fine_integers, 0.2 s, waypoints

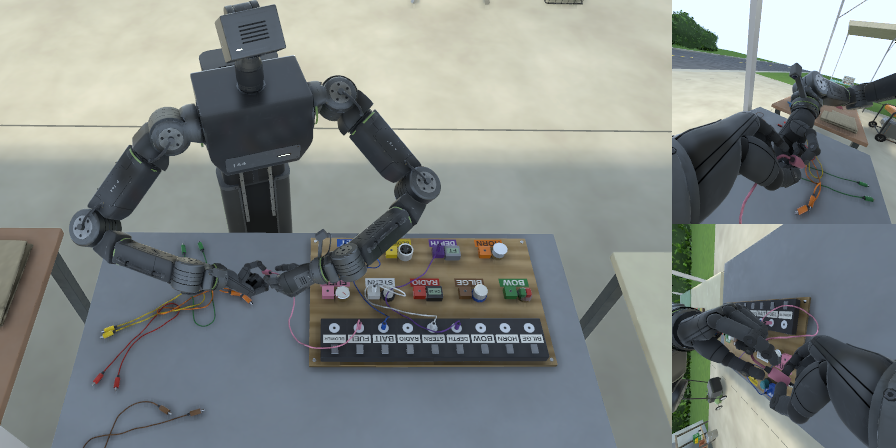R 375 -59 216, -40 91 -3, 55 22 -80, 3, tips 15 28 90, 15 48 91, 5 38 53, -9 36 47, -18 35 42. L 400 -52 236, -68 -45 -58, -51 86 -7, 15, tips 13 -20 105, 13 -59 106, 5 -36 62, -8 -34 55, -18 -33 50. Base. Camera 1162 -169 1436, -57 21 -79, 31 95 3
37452,-5882,21628,-13886,-8062,-1715,258,1463,2765,8995,1543,4802,9140,523,3763,5277,-894,3567,4699,-1837,3504,4244,39958,-5211,23605,5481,-21479,3809,1506,1268,-1979,10467,1293,-5860,10562,550,-3631,6189,-800,-3392,5503,-1801,-3312,4954,0,0,0

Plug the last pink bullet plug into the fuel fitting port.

37460,-5883,21627,-13896,-8078,-1733,0,1523,3374,8749,1643,4102,8740,525,3765,5269,-915,3591,4697,-1802,3505,4232,39119,-5772,22844,5480,-21477,3810,1512,1199,-2010,10466,1290,-5837,10561,548,-3659,6137,-803,-3395,5436,-1746,-3319,4891,2,-1,0
